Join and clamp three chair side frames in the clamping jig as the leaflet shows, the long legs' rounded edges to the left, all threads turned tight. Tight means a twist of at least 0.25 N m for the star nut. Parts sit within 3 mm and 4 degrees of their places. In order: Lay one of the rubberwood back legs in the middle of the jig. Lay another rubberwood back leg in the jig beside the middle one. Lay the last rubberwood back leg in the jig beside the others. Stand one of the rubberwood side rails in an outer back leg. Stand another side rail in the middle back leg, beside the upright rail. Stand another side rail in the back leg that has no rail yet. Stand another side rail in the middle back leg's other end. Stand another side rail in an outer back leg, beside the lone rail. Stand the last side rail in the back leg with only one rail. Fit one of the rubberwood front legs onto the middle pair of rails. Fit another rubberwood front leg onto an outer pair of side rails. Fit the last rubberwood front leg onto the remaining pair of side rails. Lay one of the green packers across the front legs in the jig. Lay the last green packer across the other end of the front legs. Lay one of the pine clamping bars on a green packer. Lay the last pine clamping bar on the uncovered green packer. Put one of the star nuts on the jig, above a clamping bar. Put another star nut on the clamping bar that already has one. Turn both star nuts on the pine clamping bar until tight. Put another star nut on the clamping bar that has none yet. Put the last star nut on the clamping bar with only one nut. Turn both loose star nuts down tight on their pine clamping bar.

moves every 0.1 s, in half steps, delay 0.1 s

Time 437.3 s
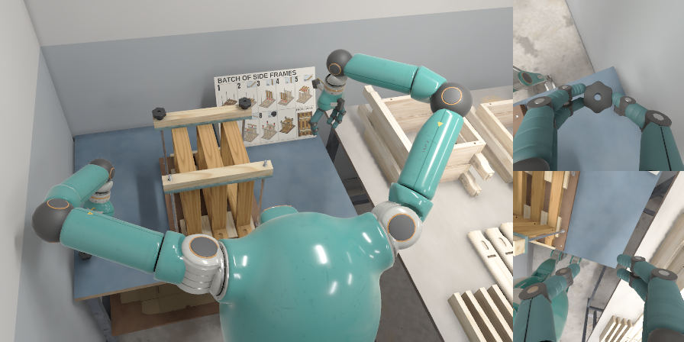C550 R569736498500600500580500560053t500464645i512534646m488535647e629670454 L402794425489589456401495514036t500527645i512474646m488474647e405708384

L563410512509470498500
L562410514507470498500
L562410516507470498500
L564412516507470496500
L566414515508468494500
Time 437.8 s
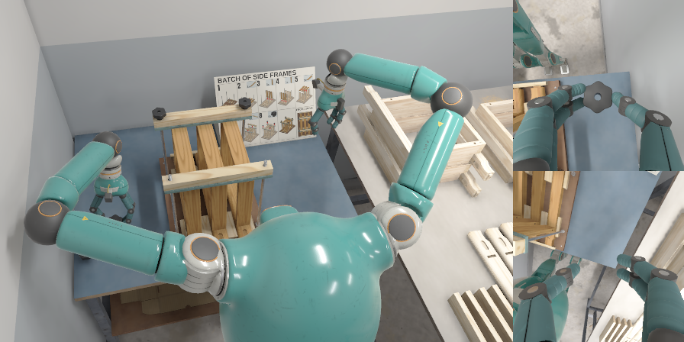C550 R569736498500600500580500560053t500464645i512534646m488535647e629670454 L421767429503593463402497483036t500527645i512474646m488474647e406699378

L568418515506468493500e508474502
L572422518504468493500e510474511
L577426522504466491500e510478517
L582434527504464491500
L587444531503462488500
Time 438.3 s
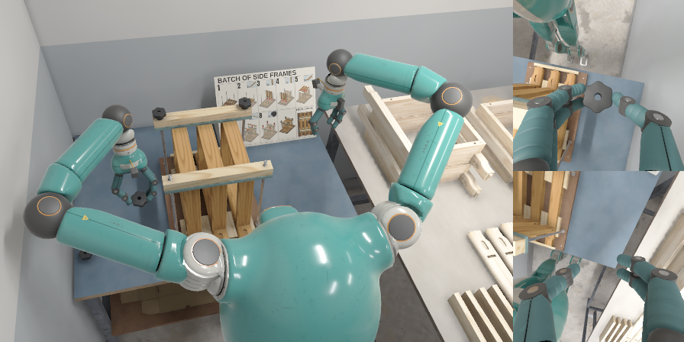C550 R569736498500600500580500560053t500464645i512534646m488535647e629670454 L439748434518594471410503457036t500527645i512474646m488474647e408694379

L592456536501454488500
L595468541499446489500
L596476543494442492500e515482537
L598482546491440494500e519478540
L597488548491444494500e522480545
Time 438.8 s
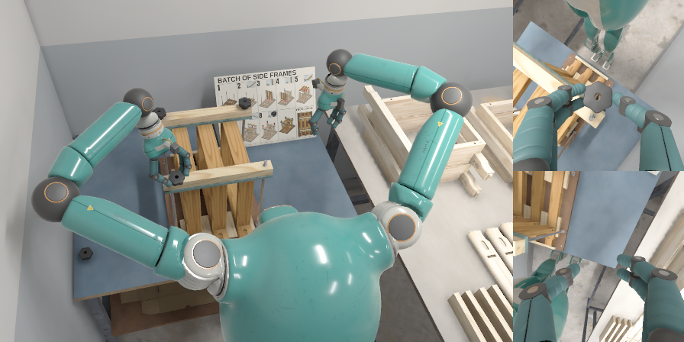C550 R569736498500600500580500560053t500464645i512534646m488535647e629670454 L464736444536592482438509422036t500527645i512474646m488474647e411690387

L599496548491452494500e524484552
L602498547494458492500
L602502547496462493500
L600504546496466491500
L600506546496468491500e541484556
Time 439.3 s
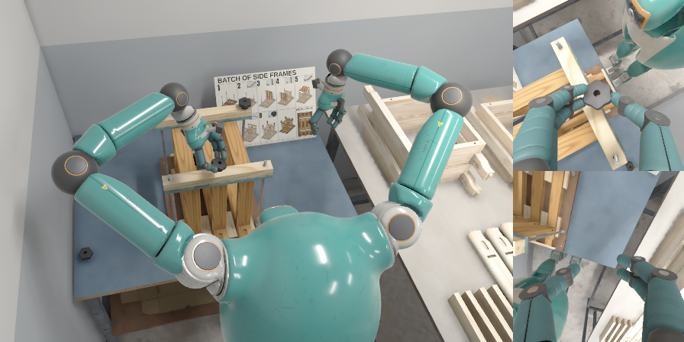C550 R569736498500600500580500560053t500464645i512534646m488535647e629670454 L492735457546588493477504403032t500525645i512477646m488475646e419686402

L600506544496470491500e546482555
L598506544498472491500e548486554
L583510538498476491500e542492546
L564510531498482491500e536494536
L540524521499488496500
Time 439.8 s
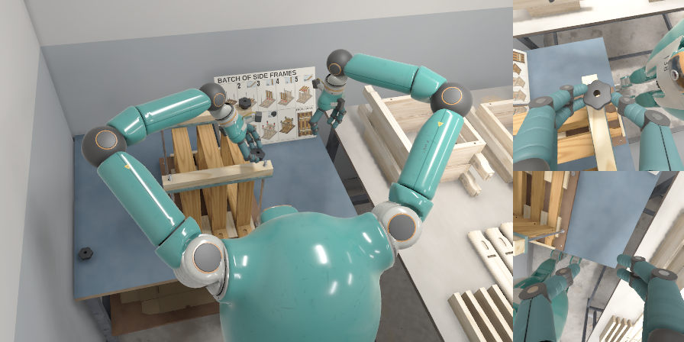C550 R569736498500600500580500560053t500464645i512534646m488535647e629670454 L518736468554584502503501400032t500525645i512477646m488475646e431682416

L520532509500494498500
L506522501
hold
hold
L500500500
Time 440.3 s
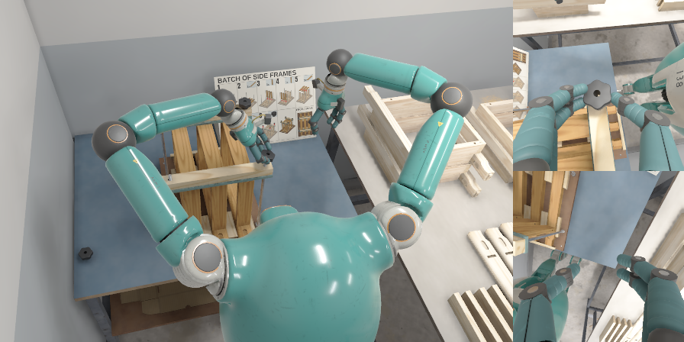C550 R569736498500600500580500560053t500464645i512534646m488535647e629670454 L523741471555583504509500400032t500525645i512477646m488475646e434683421

hold
L500496502502500499500
L498492501503500495500
L498492500503500495500
L498498500503500495500
L498500500506500493500
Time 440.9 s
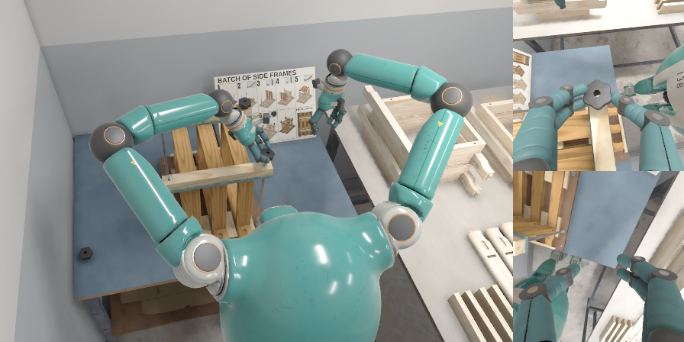C550 R569736498500600500580500560053t500464645i512534646m488535647e629670454 L523740471557582506509501400032t500525645i512477646m488475646e433683420

L498500500506500493500
L498500500506500493500
L498500500504500493500
L498502500504500493500
L498500500506500493500
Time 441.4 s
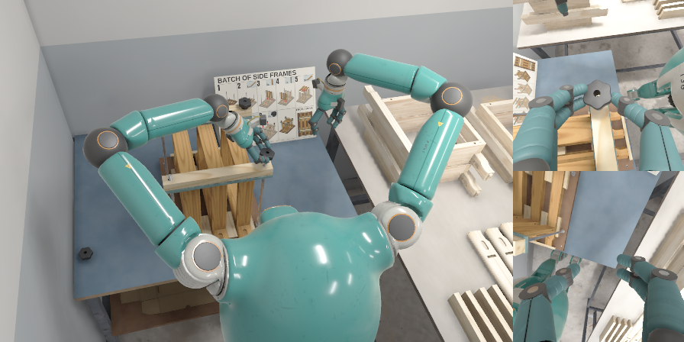C550 R569736498500600500580500560053t500464645i512534646m488535647e629670454 L523740471562578510509506401032t500525645i512477646m488475646e429686417

L498500500505500495500
L498500500503500495500
L498502500504500493500
L498502500506500493500
L498500501506500493500
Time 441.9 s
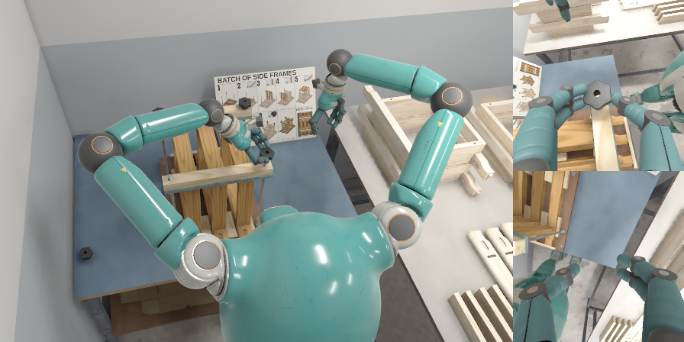C550 R569736498500600500580500560053t500464645i512534646m488535647e629670454 L522740471567573513510509401032t500525645i512477646m488475646e426688416

L498500500503502495500
hold
L500500500500500498500
hold
hold
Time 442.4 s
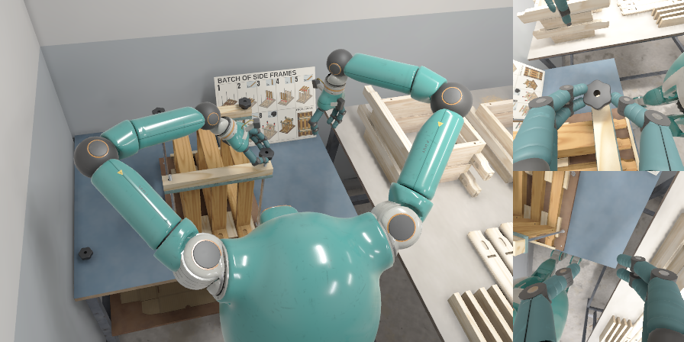C550 R569736498500600500580500560053t500464645i512534646m488535647e629670454 L522740471570570515509512401032t500525645i512477646m488475646e424690414

L500508500502500500500
L500514500502500499500
L500512500
L498506501
L500506500
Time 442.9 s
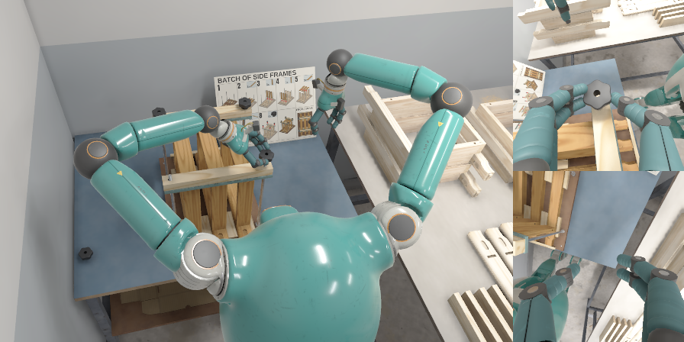C550 R569736498500600500580500560053t500464645i512534646m488535647e629670454 L522742471570569516510513401032t500525645i512477646m488475646e424691415

L500506500
L500504500
L500504502
L498504501
L498502500
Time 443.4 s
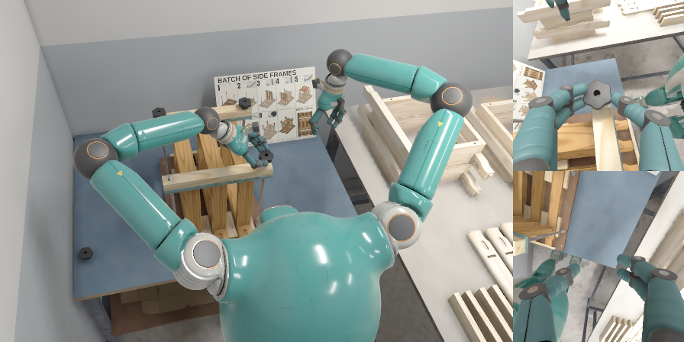C550 R569736498500600500580500560053t500464645i512534646m488535647e629670454 L522743471570569516510513401032t500525645i512477646m488475646e424692415

L500502498
hold
L502502499
L502502500
hold
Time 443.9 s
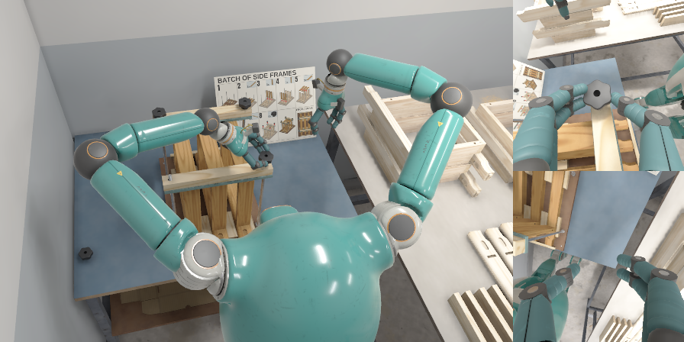C550 R569736498500600500580500560053t500464645i512534646m488535647e629670454 L522744471570570516510513401032t500525645i512477646m488475646e424692415

L500502502
L498502500
hold
hold
hold
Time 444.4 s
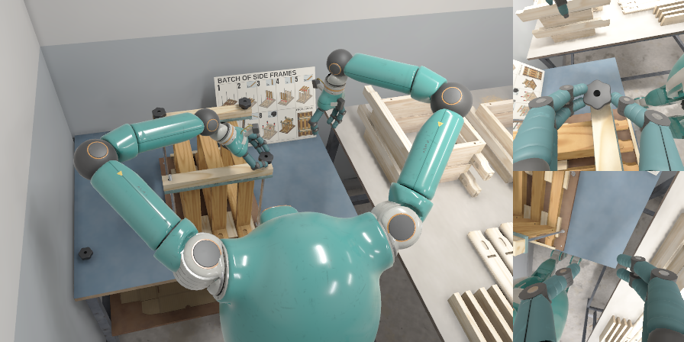C550 R569736498500600500580500560053t500464645i512534646m488535647e629670454 L522745471570570516510513401032t500525645i512477646m488475646e424692415

L500506500e504494501
R498500500500496500500i500501500m500501500 L500512500
R490496491500470500500 L500510500
R478492482500440500500 L500506500t500483495i500513496m500515496
R470488474498416500500e486500507 Lt500494499i500504499m500505499
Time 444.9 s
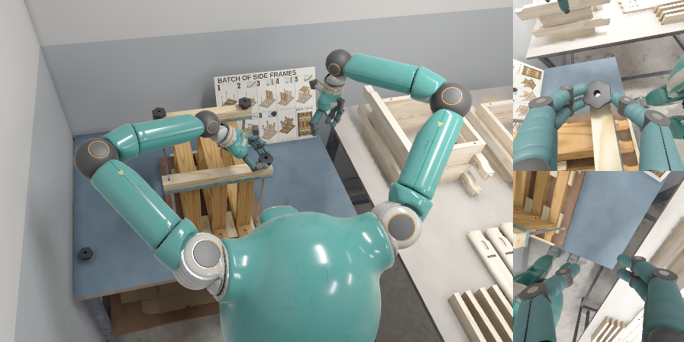C550 R567736497500600500570500571053t500464645i512535646m488535646e629670454 L522746471570569516510513401032t500525645i512477646m488475646e424692415

R464486470497402497500e481500510 Lt500501500i500499500m500499500
R460486469496396499500e481502512 L500498500t500502500i500498500m500498500
R462492472496396499500e480506515 L500494500t500503500i500496500m500497500
R465486477498396501500e480506513 L500470500t500504500i500495500m500496500
R467490477496394499500e478508515 L500450500t500508500i500491500m500493500
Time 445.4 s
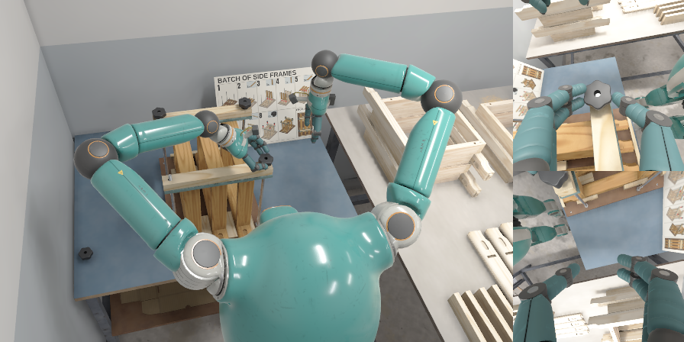C550 R556732489502600499477502597054t500464645i512535646m488535646e623671458 L522744471570570516510513401039t500529645i512473646m488471647e424691415

R468492479496394501500e477510517 L490452499500500502500
R470494482496396501500e479512517 L476470496497498503500m500496500
R469494484496396501500e479514517 L451484491494496507500
R471490484496396501500e478512515 L425488487491496512500
R473492485495394503500e478512515 L404494481488496515500
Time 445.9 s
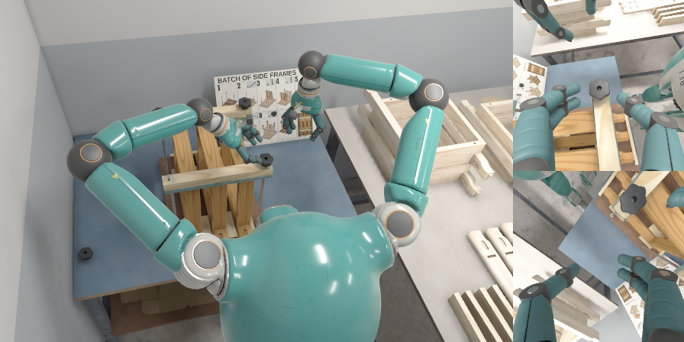C550 R549730484504600498410504544054t500464645i512535646m488535646e619674461 L514736470567573516511511401052t500535645i512466646m488466647e422688410

R472496487495396503500e480514515 L395498481486494515500
R474494487497396503500e481516516 L393496483487492517500
R474494487497396503500e481518516 L393496481487492517500
R476496488497394503500e480516513 L393498481485490519500
R474496487497394503500e480516513 L394500479484490521500
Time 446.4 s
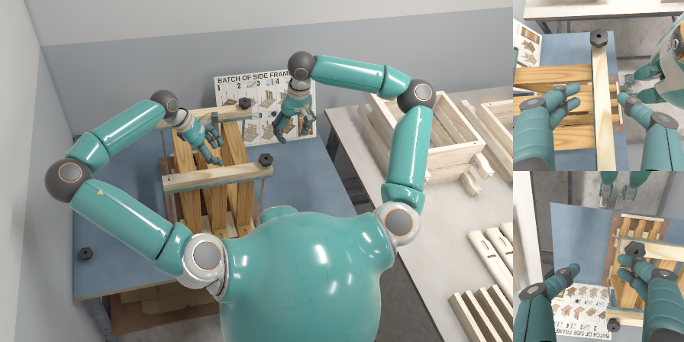C550 R542729480503600498413502450054t500464645i512535646m488535646e613678466 L486736465555583510517501401052t500535645i512466646m488466647e415688396

R474500487499396504500e480518515 L394504479486488523500
R476504490500396502500e480520515 L394510479485486525500
R474502487500394502500e478518513 L396512478482482529500
R472504487499396504500e476520512 L399522474481480532500
R472510489498396501500e476524514 L404538471480480536500
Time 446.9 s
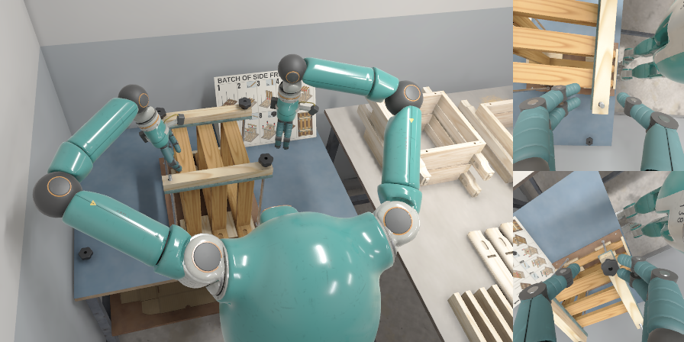C550 R535729477502600499493499400054t500464645i512535646m488535646e607682469 L457738458534594503531492405052t500535645i512466646m488466647e412687386

R472508489500396502500e474522512 L412548471482482539500
R472512487500394502500e474524512 L416560472484482537500
R472512487500396502500e476524512 L420566473487484534500
R474514489500408502500e477522511 L423572476489486528500
R477516492501424502500 L427576479490488522500
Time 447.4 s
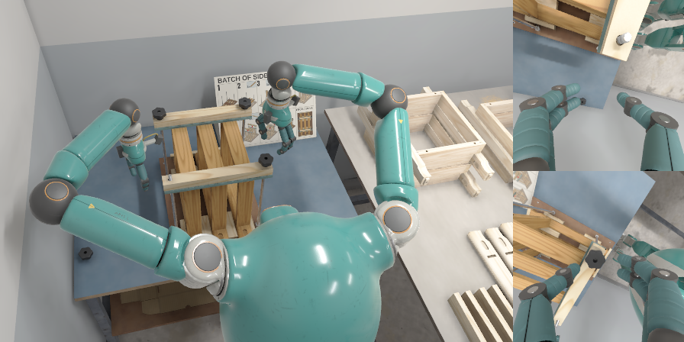C550 R527732473501600499577499437054t500464645i512535646m488535646e600688473 L433753450504600491549491413052t500535645i512466646m488466647e411689383

R485524494501450502500 L428576482493488519500
R495534497500474500500 L429582480494490517500
R498524500 L430584482497490514500
R500508500500498500500 L432582485497490512500
L432584485497490512500
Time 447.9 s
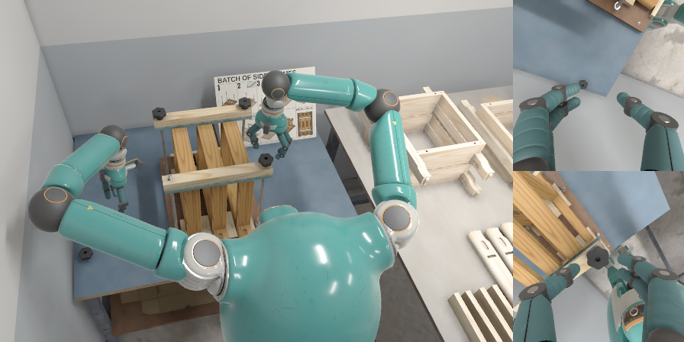C550 R524738472500600500594500465054t500464645i512535646m488535646e598694475 L413775445490598485559494419052t500535645i512466646m488466647e408695383

L432584485497490512500
L434584485499490510500
L434586485499492510500e497526520
L434586485500492508500e499526527
L435584487498492508500e499534527
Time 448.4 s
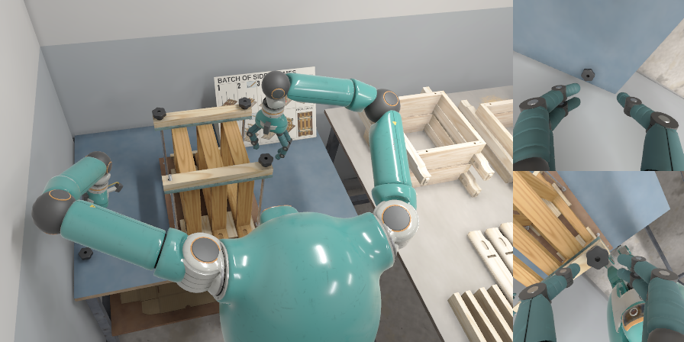C550 R524738472500600500594500465054t500464645i512535646m488535646e598694475 L395798440482597481566497425052t500536645i512466646m488466647e407703386

L439580487500492508500e499540527
L447576489500492506500
L465562493
L485552496500498502500
L496528499
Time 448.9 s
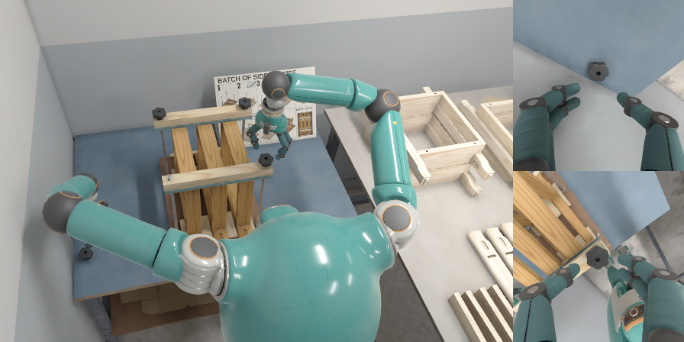C550 R524738472500600500594500465054t500464645i512535646m488535646e598694475 L381818437479595479571500429052t500536645i512466646m488466647e407713394

L500510500
hold
L500500500
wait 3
R498502501
hold
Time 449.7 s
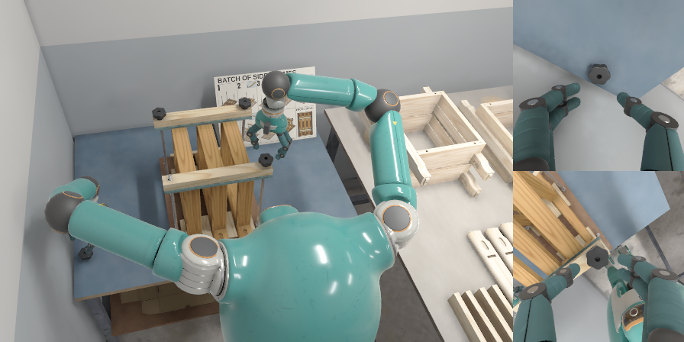C550 R524738472500600500594500465054t500464645i512535646m488535646e598694475 L381820437478595479571500429052t500536645i512466646m488466647e407715395

R500502500
hold
hold
R498518500 L500520500
R498536500 L500542500
R498542500498500501500 L500550498498500500500
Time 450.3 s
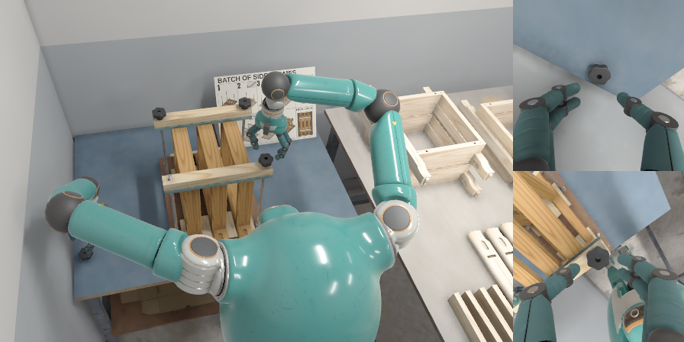C550 R524739472500600500594500465054t500464645i512535646m488535646e598695475 L381822437478595479571501430052t500536645i512466646m488466647e407716395

R498536501t500504500i500496500m500496500 L500544500
R500522500500500500500t500505500i500495500m500495500 L500540500
R500510500t500505500 L500538500t500496500i500504500m500504500
Rt500505500i500495500m500495500 L498524500m500505500
R500504500t500505500i500495500m500495500 L500510500t500495500i500504500m500505500
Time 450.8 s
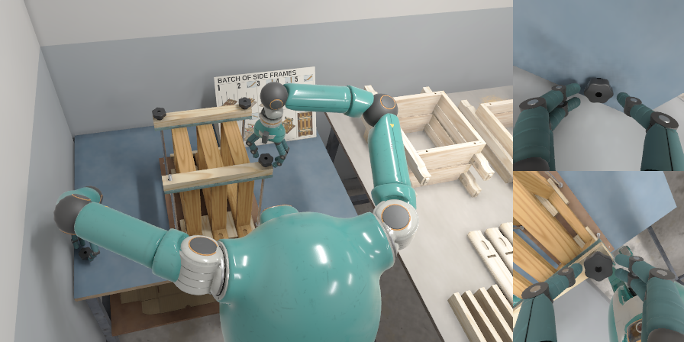C550 R524747472500600500594500465045t500469645i512531646m488531647e598699476 L381834437479595478571500430049t500534645i512467646m488467647e409725400

Rt500505500i500495500m500495500 L500502500t500496500i500504500m500505500
Rt500499500i500495500m500495500 L500502500t500496500i500504500m500505500
Rt500501500i500500501m500499500 L500502500t500496500i500504500m500505500
R500502500t500510497i500494498m500494498 L500502500t500501500i500504500m500505500
Rt500520494i500488497m500488497 Lt500501500i500501500m500500499
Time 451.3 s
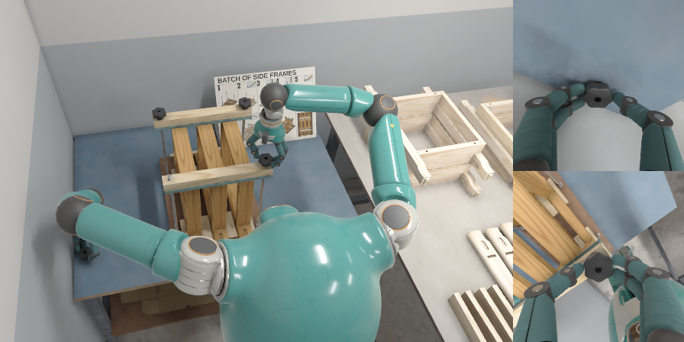C550 R524747472500600499594500465040t500470646i512527647m488527647e598700476 L381835437479595478571500430039t500529645i512473646m488473647e409726400

Rt500526491i500482494m500483495 Lt500491498i500505499m500507498
Rm500483495 Lt500481494i500511497m500512496
Ri500482494m500482494 Lt500474491i500517495m500518495
Lt500477492
L500500500i500517495m500519494
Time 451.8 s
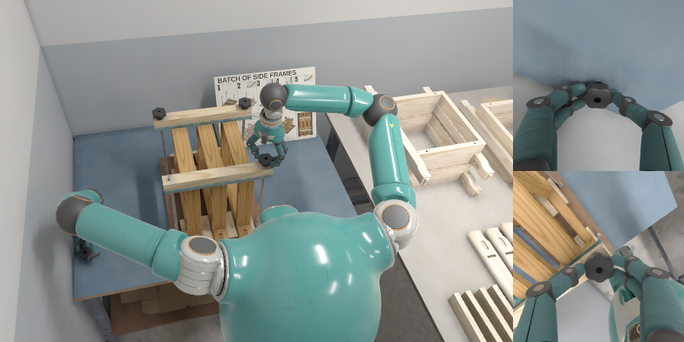C550 R524748472500600499593500465035t500473645i512525646m488526646e598700476 L381835437479595478571500430036t500527645i512474646m488474646e409726400

hold
hold
L500480500t500480493i500515495m500517495e498482500
Re502494499 L500458500t500485496i500512497m500514497e496466491
L500440500e493456480
L502430499
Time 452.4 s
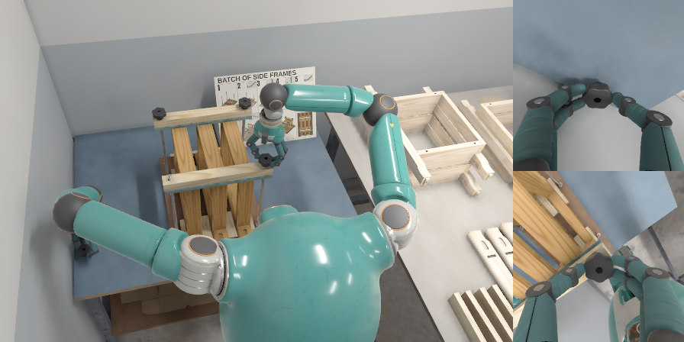C550 R524748472500600499594500465035t500473645i512525646m488526646e598699476 L381828437478595479571500429036t500527645i512474646m488474646e408720398

L516428502500498500500
L531424506
L546420508502496500500
L553414510502494500500
L557412511502494500500t500481494i500513497m500515496e504454478
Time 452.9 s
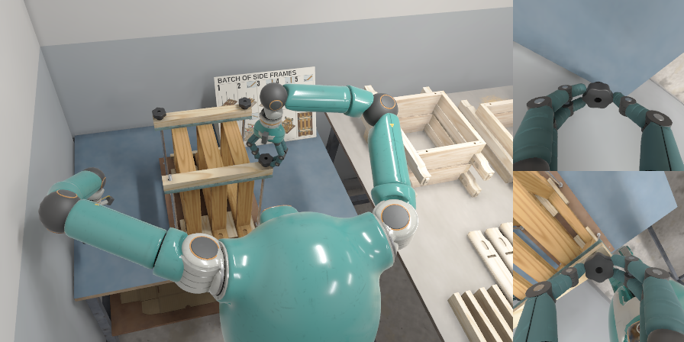C550 R524748472500600499594500465035t500473645i512525646m488526646e598699476 L390807439479596480573501431036t500528645i512474646m488474647e407707390

L559412511t500479493i500515496m500517495e506454483
L559412511502496500500t500477492i500517495m500519494
L559414511502494500500
L559412511502494500500
L559412511500494500500
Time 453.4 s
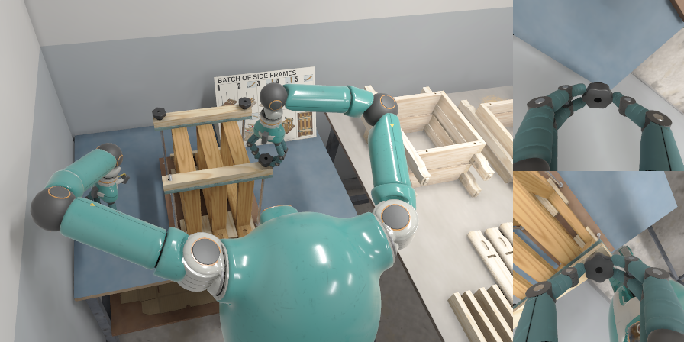C550 R524748472500600499594500465035t500473645i512525646m488526646e598699476 L406783442479596481576504435035t500527645i512475646m488474647e408697385

L559412513500494500500
L559412513502494500500
L557412512502494500500
L556410514500494498500e517466515
L558412515e521462522
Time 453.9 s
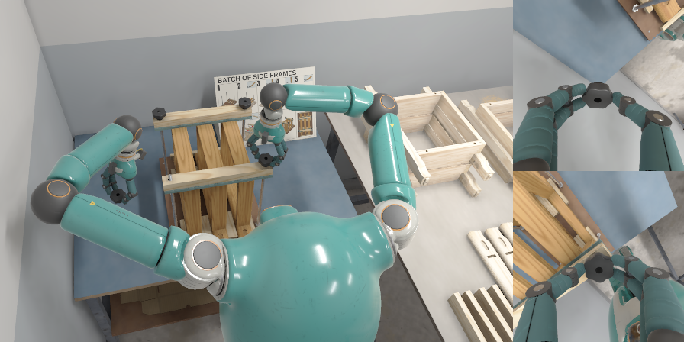C550 R524748472500600499594500465035t500473645i512525646m488526646e598699476 L422759446480596481579505439035t500527645i512475646m488474647e411690386

L560416515498496500500t500480493i500515496m500517495
L570426516496494499500t500484495i500511497m500513496
L577436520496494499500
L585452522494496499500
L587466522495498497500
